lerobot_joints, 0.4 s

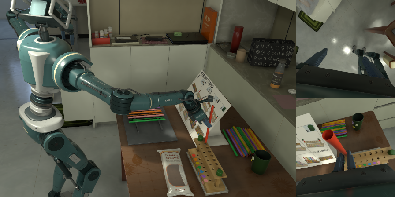R joints 79 88 -88 77 74 -45 28, 481 -682 989, 55 -32 -77, -50 -86 1, 10. L joints 1 103 9 110 106 -95 21, 353 441 1096, 0 0 -100, 0 -100 0, 110. Torso joints 425. Base. Camera -463 -1267 1766, 58 63 -52, 75 -66 4
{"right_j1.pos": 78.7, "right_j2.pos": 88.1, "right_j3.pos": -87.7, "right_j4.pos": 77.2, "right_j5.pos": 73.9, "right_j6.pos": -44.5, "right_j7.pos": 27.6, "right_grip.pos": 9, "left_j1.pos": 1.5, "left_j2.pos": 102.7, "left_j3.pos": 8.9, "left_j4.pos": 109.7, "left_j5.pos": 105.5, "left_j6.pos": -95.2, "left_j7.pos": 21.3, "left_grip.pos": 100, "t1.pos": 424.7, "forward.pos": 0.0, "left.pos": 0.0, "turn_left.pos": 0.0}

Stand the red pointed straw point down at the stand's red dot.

{"right_j1.pos": 77.5, "right_j2.pos": 87.4, "right_j3.pos": -88.3, "right_j4.pos": 76.0, "right_j5.pos": 74.2, "right_j6.pos": -42.7, "right_j7.pos": 27.6, "right_grip.pos": 7, "left_j1.pos": 1.4, "left_j2.pos": 102.8, "left_j3.pos": 8.9, "left_j4.pos": 109.7, "left_j5.pos": 105.5, "left_j6.pos": -95.2, "left_j7.pos": 21.3, "left_grip.pos": 100, "t1.pos": 424.7, "forward.pos": -0.1, "left.pos": -0.1, "turn_left.pos": 0.0}
